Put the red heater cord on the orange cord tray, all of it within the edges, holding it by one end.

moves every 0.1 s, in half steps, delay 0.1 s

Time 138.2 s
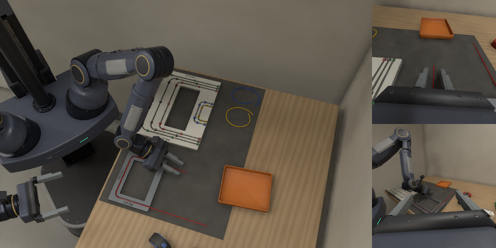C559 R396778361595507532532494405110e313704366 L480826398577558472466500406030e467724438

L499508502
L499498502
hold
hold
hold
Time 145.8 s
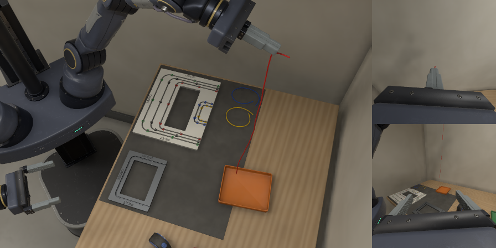C559 R396758362595507532532494405110e313684366 L539653384585530457454500411000e450679461

L495498504
hold
hold
hold
hold
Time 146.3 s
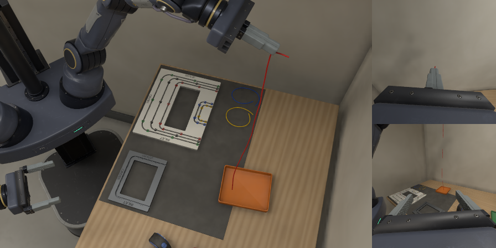C559 R396758362595507532532494405110e313684366 L538653384585530457454500411000e449679461

hold
hold
hold
hold
hold
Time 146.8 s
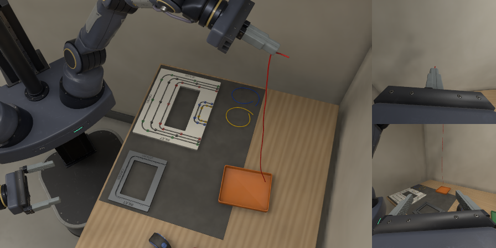C559 R396758362595507532532494405110e313684366 L538653384585530457454500411000e449679461

hold
hold
hold
hold
hold
